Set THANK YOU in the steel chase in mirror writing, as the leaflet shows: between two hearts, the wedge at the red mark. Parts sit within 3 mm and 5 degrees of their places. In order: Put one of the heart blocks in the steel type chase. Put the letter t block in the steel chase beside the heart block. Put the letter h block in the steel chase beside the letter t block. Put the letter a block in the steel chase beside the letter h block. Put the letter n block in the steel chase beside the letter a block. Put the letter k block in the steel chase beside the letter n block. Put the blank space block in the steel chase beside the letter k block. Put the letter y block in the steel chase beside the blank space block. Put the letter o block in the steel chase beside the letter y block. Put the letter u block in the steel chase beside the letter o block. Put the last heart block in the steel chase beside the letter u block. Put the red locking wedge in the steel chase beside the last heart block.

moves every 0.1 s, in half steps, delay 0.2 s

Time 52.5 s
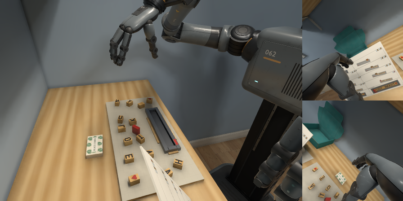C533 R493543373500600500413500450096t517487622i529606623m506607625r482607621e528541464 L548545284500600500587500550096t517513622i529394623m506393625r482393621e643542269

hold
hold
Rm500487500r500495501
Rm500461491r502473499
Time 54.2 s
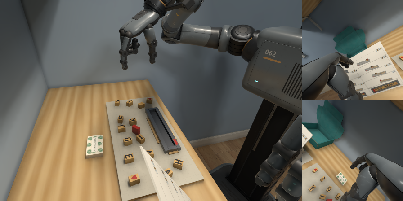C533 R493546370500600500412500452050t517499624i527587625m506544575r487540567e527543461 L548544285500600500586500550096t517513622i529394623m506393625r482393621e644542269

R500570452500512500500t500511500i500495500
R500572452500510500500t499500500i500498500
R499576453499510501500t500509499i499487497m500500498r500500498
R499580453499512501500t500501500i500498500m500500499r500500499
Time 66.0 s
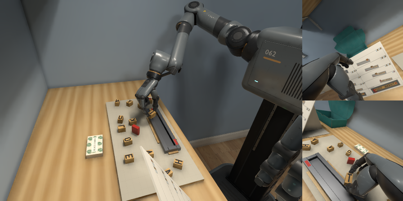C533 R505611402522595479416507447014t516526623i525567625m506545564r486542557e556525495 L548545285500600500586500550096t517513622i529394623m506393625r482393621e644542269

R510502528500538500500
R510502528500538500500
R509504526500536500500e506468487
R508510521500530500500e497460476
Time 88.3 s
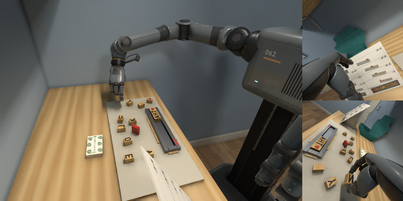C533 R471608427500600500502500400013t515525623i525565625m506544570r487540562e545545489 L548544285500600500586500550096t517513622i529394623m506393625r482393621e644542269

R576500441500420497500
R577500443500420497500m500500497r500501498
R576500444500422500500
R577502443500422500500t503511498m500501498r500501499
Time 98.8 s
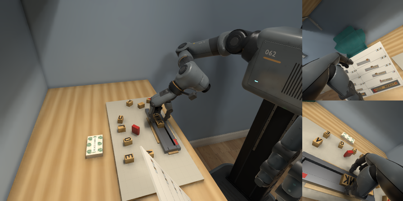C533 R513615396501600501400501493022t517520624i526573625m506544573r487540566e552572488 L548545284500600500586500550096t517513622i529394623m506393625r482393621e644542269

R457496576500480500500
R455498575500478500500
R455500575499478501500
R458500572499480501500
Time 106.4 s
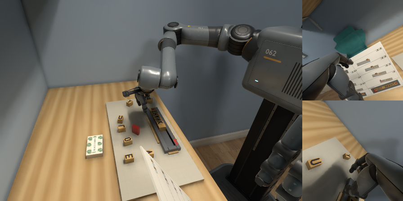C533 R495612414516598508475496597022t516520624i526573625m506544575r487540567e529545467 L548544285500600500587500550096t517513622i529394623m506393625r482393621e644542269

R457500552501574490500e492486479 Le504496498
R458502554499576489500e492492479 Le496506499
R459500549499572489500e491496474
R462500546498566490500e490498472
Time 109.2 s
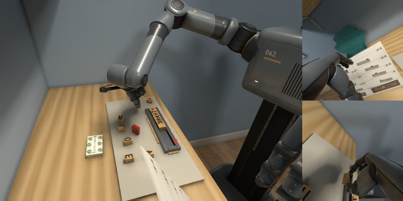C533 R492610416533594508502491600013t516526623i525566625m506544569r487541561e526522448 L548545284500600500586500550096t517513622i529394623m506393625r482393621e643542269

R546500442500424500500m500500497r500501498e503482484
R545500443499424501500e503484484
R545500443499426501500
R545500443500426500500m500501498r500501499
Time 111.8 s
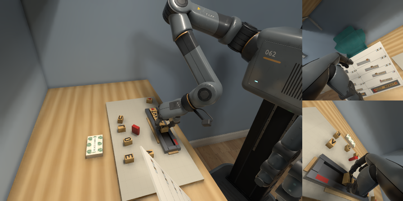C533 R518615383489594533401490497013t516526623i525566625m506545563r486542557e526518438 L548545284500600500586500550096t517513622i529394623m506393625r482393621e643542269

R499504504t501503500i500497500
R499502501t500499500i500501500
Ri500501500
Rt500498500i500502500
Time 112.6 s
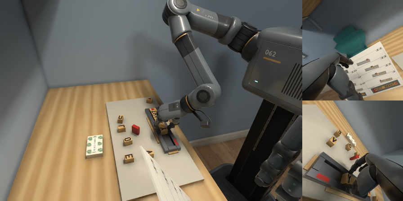C533 R518617384489594533401490496018t516523624i526570625m506545563r486542557e525519438 L548545284500600500586500550096t517513622i529394623m506393625r482393621e643542269

Rm500500506r500498506
R501488501m500500506r500499506
R500478500m500500505r500499505
R488476495497498500500m500499505r500500503
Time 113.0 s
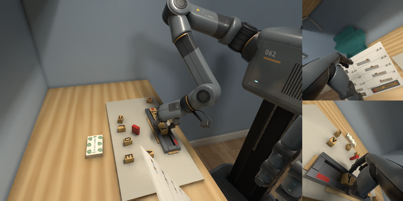C533 R518617384490594533401490496022t517520624i526572625m506545569r487540562e525519438 L548545284500600500586500550096t517513622i529394623m506393625r482393621e643542269

R472480489493496499500
R449488482486492495500e508490531
R429496475480490493500
R413500469477488490500
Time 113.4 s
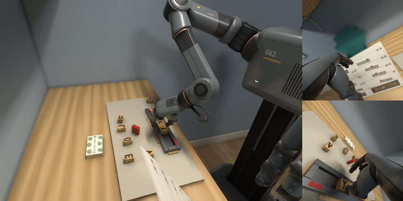C533 R514612382490595529401491495021t517520624i526572625m506543575r487540566e526517442 L548545284500600500586500550096t517513622i529394623m506393625r482393621e643542269

R407500466475486489500
R410500466474486490500e503508524
R419504468475488492500
R438508477481492494500
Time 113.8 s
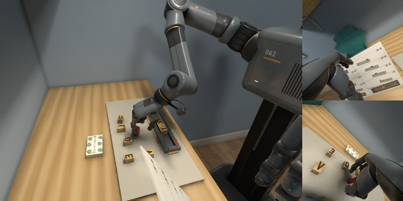C533 R495612374495599512401497486021t517520624i526572625m506543575r487540566e527517450 L548545285500600500586500550096t517513622i529394623m506393625r482393621e644542269

R461510487488494495500
R481508494
R494502498
R501500499499500501500
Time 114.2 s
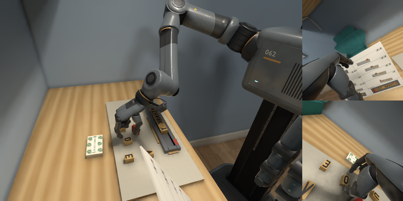C533 R483614370500600500402500481021t517520624i526572625m506543575r487540566e527520451 L548545285500600500586500550096t517513622i529394623m506393625r482393621e644542269

R500500500
hold
R500502500
R500508500
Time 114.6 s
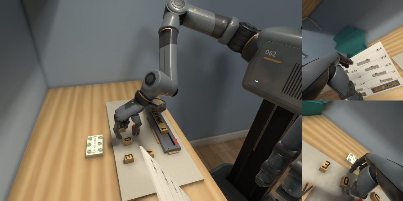C533 R483614369499600500402499480021t517520624i526572625m506543575r487540566e527520451 L548545284500600500586500550096t517513622i529394623m506393625r482393621e643542269

R503516500500502500500
R501522501
R500522500t500503500i500496500
R500518500t500505500i499494500
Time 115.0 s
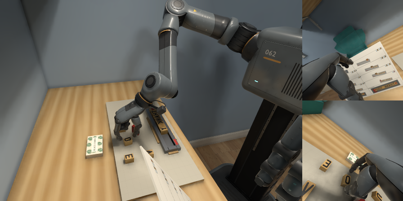C533 R483616369499600500402499481021t517520624i526572625m506543575r487540566e526521451 L548545285500600500586500550096t517513622i529394623m506393625r482393621e643542269

R500510500t500505500i499494500
Rt500504500i499493500
R503498500t501501500i500497499
R513490503500502500500t501505499i500493498m500500499r500500499
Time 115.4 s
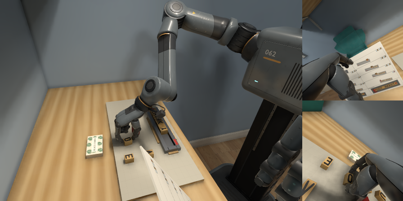C533 R483620369499600500402499481015t517524624i525567626m506543575r487540566e526524450 L548545285500600500586500550096t517513622i529394623m506393625r482393621e643542269

R529478507500504500500t501510498i499490497m500500497r500500497
R550464512500506500500t501511497i499490497e511476521
R572458518500510500500t501512497i499489497m500500497r500500497e516468525
R591470521500512500500m500500497r500500497e513480525
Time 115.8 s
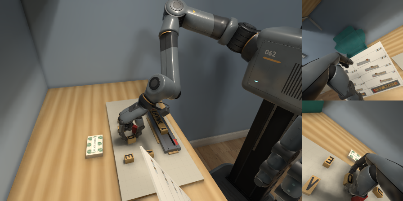C533 R488616370499600499401499483014t516524624i525565625m506544573r487540564e526522452 L548545284500600500586500550096t517513622i529394623m506393625r482393621e643542269

R599486524501512499500t502511498m500500497r500500497e508490518
R592496523501512499500m500500497r500500497e505494507
R582502522501512499500e500498500
R563508516501508499500t503511498m500500497r500501497
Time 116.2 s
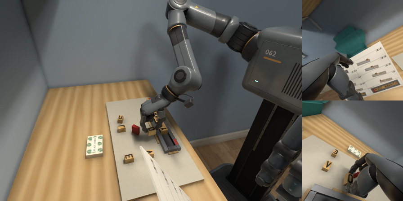C533 R508611375499600499400499492013t515525623i525566625m506544569r487540561e529518457 L548544285500600500586500550096t517513622i529394623m506393625r482393621e643542269

R540512509501506499500
R520510504m500500497
Rm500501498r500501499
hold
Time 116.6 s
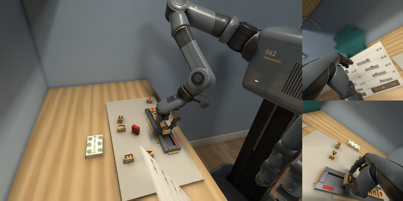C533 R520612378499600499400499498013t516525623i525566625m506544566r487541557e529519456 L548544285500600500586500550096t517513622i529394623m506393625r482393621e644542269

hold
R499508504
R499518507
R498520506
R498518506
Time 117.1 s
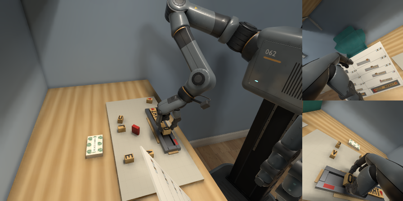C533 R520613378500600500400500498014t516525623i525566625m506545564r487542557e528519456 L548545285500600500586500550096t517513622i529394623m506393625r482393621e644542269

R498514506
R499508504t502508499i499491498m500500499r500501500
R500504503t501503499i500497499m500500499r500501500
Rt500499500i500501500m500500501r500499500
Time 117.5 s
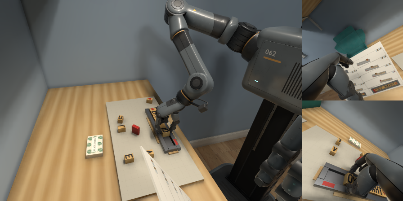C533 R519617380500600500400500498014t516525623i525566625m506545564r487542557e528521456 L548545285500600500586500550096t517513622i529394623m506393625r482393621e644542269

R500502500t500499500i500501500m500500501r500499500
Rt500498500i500502500
Rt500498500i500502500
Rt500495500i500506500m500500501r500500502
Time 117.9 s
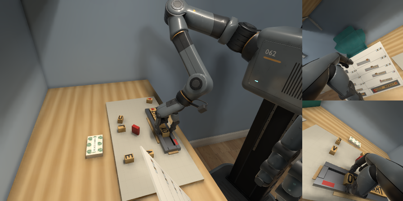C533 R519618380500600500400500498016t516523624i525567625m506545564r487542557e528522456 L548545285500600500586500550096t517513622i529394623m506393625r482393621e644542269

Rt501497500m500499505r500499505
Rt501499500i500503500m500500506r500499505
Rm500500506r500499506
R501494501m500500505r500499505
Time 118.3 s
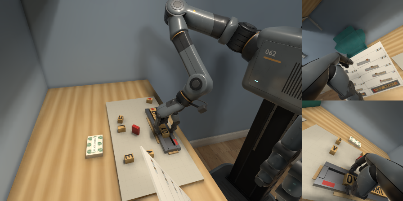C533 R519618380500600500400500498022t516519624i526572625m506544566r487541559e528522456 L548545285500600500586500550096t517513622i529394623m506393625r482393621e644542269

R501482501m500500504
R493470502499494501500r500500502
R481460507499484501500e522476541
R460466518500470500500e534482564
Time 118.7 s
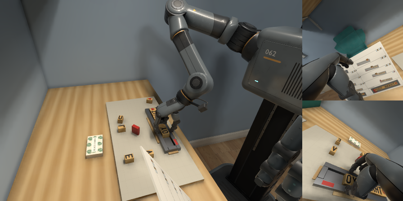C533 R519616380500600500400500498022t517520624i526573625m506544574r487540566e528521457 L548545284500600500586500550096t517513622i529394623m506393625r482393621e644542269

R438484528501454499500e542508588
R417498536501440499500e548520593
R402502544500428500500e552516583
R405500544500430500500
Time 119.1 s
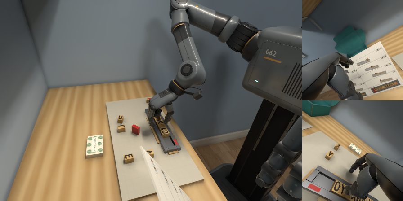C533 R511610383500600500403500476022t517520624i526573625m506544574r487540566e535519470 L548545284500600500586500550096t517513622i529394623m506393625r482393621e644542269

R423500536499444501500
R432498528499450501500
R439502526500456500500
R448504523499462501500
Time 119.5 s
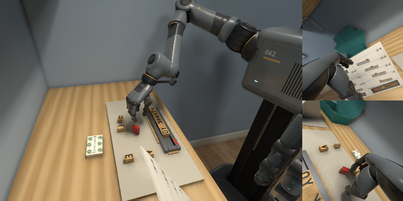C533 R492610392500600500426500432022t517520624i526573625m506544574r487540566e543520482 L548544285500600500586500550096t517513622i529394623m506393625r482393621e643542269

R452508521500466503500e484490475
R456510520501470501500e482510481
R463512518501470499500e481524486
R466514515501470499500
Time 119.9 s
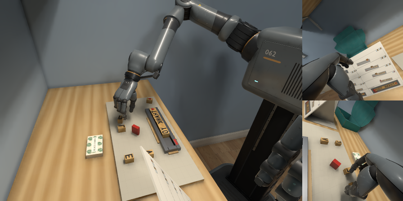C533 R479611397499600500450499413022t517520624i526573625m506544574r487540566e540517477 L548545285500600500586500550096t517513622i529394623m506393625r482393621e643542269

R472512510500476500500
R486506507500488500500
hold
hold
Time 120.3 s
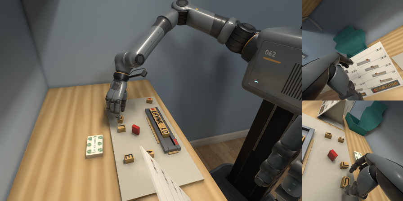C533 R472614400500600500469500405022t517520624i526573625m506544574r487540566e536523474 L548545285500600500586500550096t517513622i529394623m506393625r482393621e643543269

hold
hold
R500508500
R501516501500502500500
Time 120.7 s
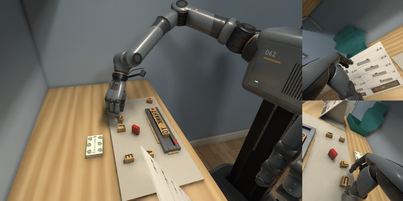C533 R471614401500600500470500404022t517520624i526573625m506544574r487540566e536523474 L548544285500600500586500550096t517513622i529394623m506393625r482393621e643543269

R503522500
R501524499t500503500i500495500
R500518500t500505500i499493499
R500510500i499493499
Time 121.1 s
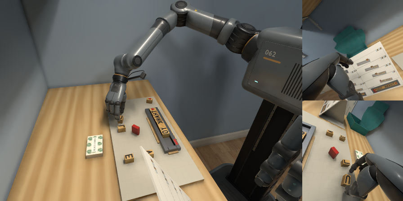C533 R472617401500600500470500405022t517520624i526573625m506544574r487540566e535524473 L548545285500600500586500550096t517513622i529394623m506393625r482393621e643543269

R500504500t500504500i499494500
R501498499500498500500t500501500i500499500
R510488495500490500500t501505499i500496499m500500499r500500499
R521478489500478500500t501509498i499492497m500500497r500500497
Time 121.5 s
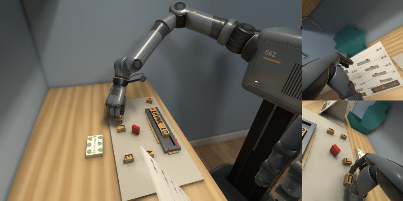C533 R471620400500600500470500405015t517523624i525566625m506544574r487540566e534525473 L548545285500600500586500550096t517513622i529394623m506393625r482393621e643543269

R537464479500460500500t501510498i499491497
R552460468500442500500t501511498i499489497m500500497r500500497e498496496
R564470461500430500500m500500497r500500497e489498482
R571484456500424497500m500500497r500500497
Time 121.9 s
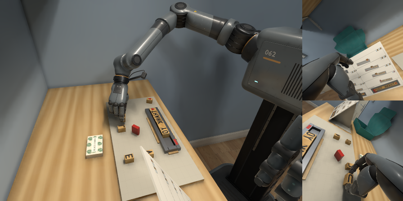C533 R476615398500600500487500401014t516525623i525566625m506544572r487540564e535525474 L548545285500600500586500550096t517513622i529394623m506393625r482393621e643543269

R574496456500422497500m500500497r500500497
R574498456501420499500
R574500456501420499500t503511498m500500497r500501497e473510446
R575500454501420499500e472508438
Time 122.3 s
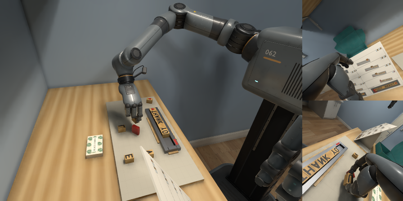C533 R491611389500600500541500409013t516525623i525565625m506544568r487540560e532527469 L548545285500600500586500550096t517513622i529394623m506393625r482393621e644542269

R575500454501420499500m500500497e476510439
R574500456501422499500r500501499e479510436
R568500459500426497500e483506434
R560502465500436500500
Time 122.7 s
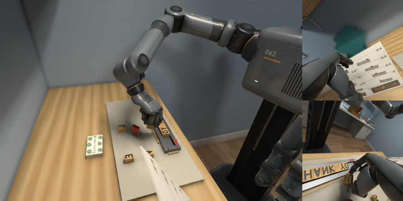C533 R507611380500600500586500450013t516525624i525566625m506544565r487541557e526529457 L548545284500600500586500550096t517513622i529394623m506393625r482393621e644542269

R544506475500452500500
R529510483501468499500
R515508492501486499500
R504502498
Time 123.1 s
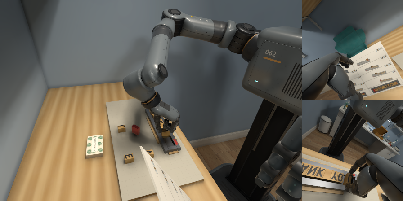C533 R520611372500600500600500496013t516525624i525566625m506544564r487542557e523531445 L548545284500600500586500550096t517513622i529394623m506393625r482393621e644542269

hold
hold
R502508504500498500500
R502516507
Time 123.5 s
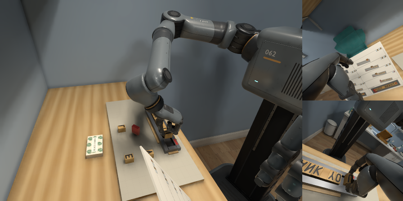C533 R522612371501600501600499502013t516525624i525566625m506544564r487542557e523532442 L548545285500600500586500550096t517513622i529394623m506393625r482393621e644542269

R499520507
R498520506
R499514504
R499508504t501508498i499492498r500501500
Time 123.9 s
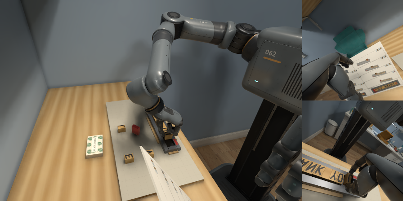C533 R522615372501600501600499503013t516525624i525566625m506544564r487542557e523533443 L548545284500600500586500550096t517513622i529394623m506393625r482393621e644542269

R499504504t501503499i500497499r500501500
R500502503t500499500i500501500r500499500
Rt500499500i500501500r500499500
Rt500498500i500502500
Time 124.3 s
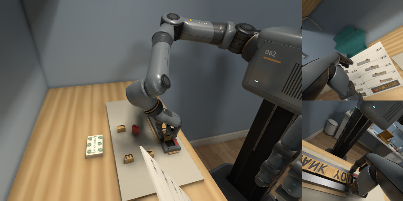C533 R521618373501600501600499503014t516525623i525566625m506544564r486543557e523534443 L548545284500600500586500550096t517513622i529394623m506393625r482393621e644542269

Rt500498500i500502500
Rt500496500i500505500m500500502r500500502
Rm500500506r500499505
Rt500498500m500500506r500499505
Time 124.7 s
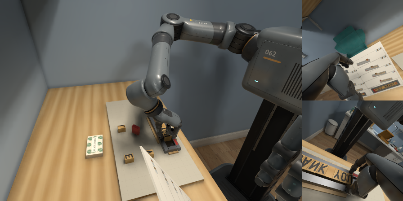C533 R522618373501600501600499503018t516522623i525568625m506544564r487542557e523534443 L548545284500600500586500550096t517513622i529394623m506393625r482393621e644542269

R499498501t501500500m500500506r500499506
R497488513500502500500m500500505r500499505
R493478526500504500500m500500504
R488476550500510500500r500500502e510478546
